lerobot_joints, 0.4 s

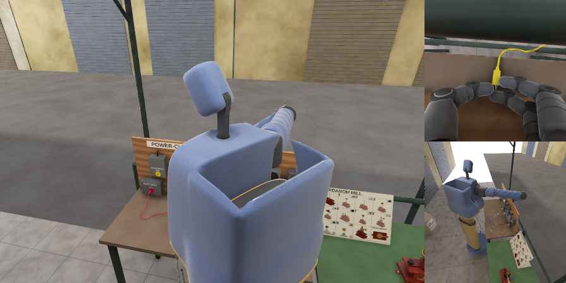R joints 83 63 -122 104 -53 -10 -92, 594 -485 28, -2 2 -100, -76 -65 0, 0, tips 0 -15 157, 15 15 159, -15 0 158. Torso joints 913. Base. Camera -523 465 1197, 71 -53 -46, -60 -80 -1
{"j1.pos": 83.2, "j2.pos": 63.1, "j3.pos": -122.1, "j4.pos": 104.0, "j5.pos": -53.5, "j6.pos": -10.2, "j7.pos": -92.3, "grip.pos": 0, "thumb_x.pos": 0.0, "thumb_y.pos": -14.6, "thumb_z.pos": 157.4, "index_x.pos": 15.2, "index_y.pos": 15.4, "index_z.pos": 158.9, "middle_x.pos": -15.2, "middle_y.pos": -0.2, "middle_z.pos": 158.4, "t1.pos": 913.3, "forward.pos": 0.0, "left.pos": 0.0, "turn_left.pos": 0.0}

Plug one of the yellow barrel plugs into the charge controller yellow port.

{"j1.pos": 85.7, "j2.pos": 64.4, "j3.pos": -121.0, "j4.pos": 103.9, "j5.pos": -56.7, "j6.pos": -8.2, "j7.pos": -93.1, "grip.pos": 0, "thumb_x.pos": 0.0, "thumb_y.pos": -11.4, "thumb_z.pos": 156.6, "index_x.pos": 15.2, "index_y.pos": 12.5, "index_z.pos": 159.2, "middle_x.pos": -15.2, "middle_y.pos": -0.3, "middle_z.pos": 158.6, "t1.pos": 913.3, "forward.pos": 0.0, "left.pos": 0.1, "turn_left.pos": 0.0}
